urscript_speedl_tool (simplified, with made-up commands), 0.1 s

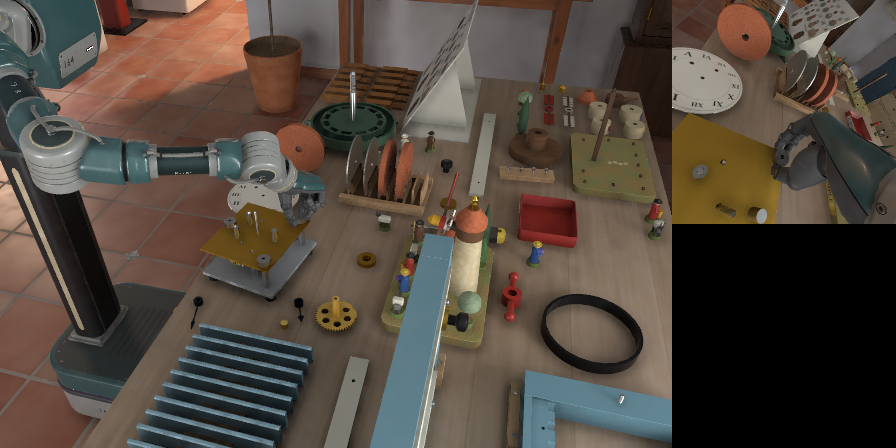R -88 723 945, 0 100 -1, 60 1 80, 20, tips 15 30 125, 24 64 126, 7 66 125, -10 40 66, -21 40 59. Base. Camera 1622, -1 62 79, 100 2 0

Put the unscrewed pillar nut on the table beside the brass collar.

speedl(in_tool([0.000, 0.000, 0.000, 0.00, 0.00, 0.00]), a=5)
rq_move(242)
set_thumb([0.009, 0.051, -0.008])
set_index([-0.008, -0.026, 0.002])
set_middle([0.000, 0.000, 0.000])
set_ring([0.000, 0.000, 0.000])
set_little([0.000, 0.000, 0.000])
set_base([0.000, 0.000, 0.00])
